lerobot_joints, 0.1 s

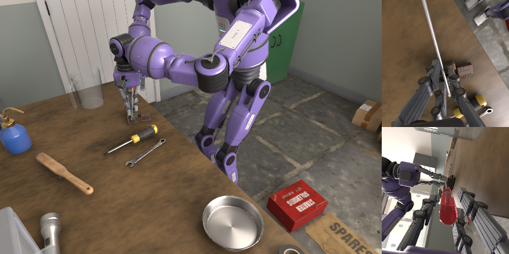R joints 37 80 -74 106 39 45 -79, 429 -169 49, 46 89 -5, -2 -5 -100, 40. L joints 76 38 -57 97 -112 96 132, 531 13 53, -1 0 -100, -89 45 1, 12. Torso joints 500. Camera 844 865 612, -46 -65 -60, -82 57 0
{"right_j1.pos": 37.5, "right_j2.pos": 80.1, "right_j3.pos": -73.7, "right_j4.pos": 106.2, "right_j5.pos": 38.8, "right_j6.pos": 45.4, "right_j7.pos": -78.9, "right_grip.pos": 31, "left_j1.pos": 75.7, "left_j2.pos": 38.0, "left_j3.pos": -56.8, "left_j4.pos": 96.8, "left_j5.pos": -112.0, "left_j6.pos": 96.4, "left_j7.pos": 132.0, "left_grip.pos": 10, "t1.pos": 500.0}

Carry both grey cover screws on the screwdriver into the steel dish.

{"right_j1.pos": 36.4, "right_j2.pos": 81.9, "right_j3.pos": -73.9, "right_j4.pos": 105.8, "right_j5.pos": 38.0, "right_j6.pos": 47.9, "right_j7.pos": -78.2, "right_grip.pos": 31, "left_j1.pos": 75.6, "left_j2.pos": 38.0, "left_j3.pos": -56.7, "left_j4.pos": 96.7, "left_j5.pos": -111.9, "left_j6.pos": 96.3, "left_j7.pos": 131.9, "left_grip.pos": 0, "t1.pos": 499.9}
